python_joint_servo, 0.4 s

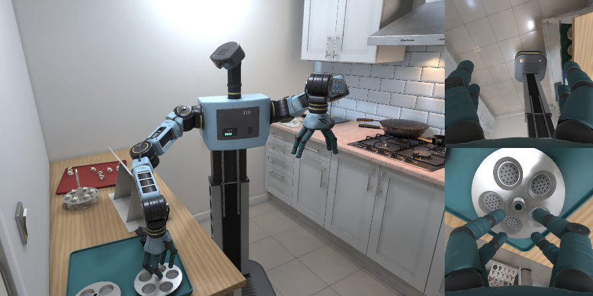R joints 61 45 -68 58 -107 80 53, 561 -381 72, 0 0 -100, -75 66 0, 34, tips 19 -25 131, 19 25 131, -19 25 131, -19 -25 131. L joints 123 32 -105 79 -64 98 -45, 513 162 408, 0 0 -100, 0 -100 0, 112, tips 19 66 131, 19 -66 131, -19 -66 131, -19 66 131. Torso joints 820. Base. Camera 1389 -333 760, -93 19 -33, 21 98 -3
right.servo_j([1.065, 0.785, -1.188, 1.018, -1.874, 1.394, 0.917])
right.gripper.move(0.034)
right.move_thumb(0.019, -0.025, 0.131)
right.move_index(0.019, 0.025, 0.131)
right.move_middle(-0.019, 0.025, 0.131)
right.move_ring(-0.019, -0.025, 0.131)
left.servo_j([2.143, 0.558, -1.840, 1.385, -1.110, 1.708, -0.777])
left.gripper.move(0.112)
left.move_thumb(0.019, 0.066, 0.131)
left.move_index(0.019, -0.066, 0.131)
left.move_middle(-0.019, -0.066, 0.131)
left.move_ring(-0.019, 0.066, 0.131)
torso.move(0.820)
base.move(0.000, 0.000, 0.000)

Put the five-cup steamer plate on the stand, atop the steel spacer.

right.servo_j([1.026, 0.726, -1.204, 0.916, -1.889, 1.315, 0.874])
right.gripper.move(0.011)
right.move_thumb(0.019, -0.014, 0.131)
right.move_index(0.019, 0.013, 0.131)
right.move_middle(-0.019, 0.014, 0.131)
right.move_ring(-0.019, -0.013, 0.131)
left.servo_j([2.144, 0.558, -1.840, 1.386, -1.110, 1.708, -0.776])
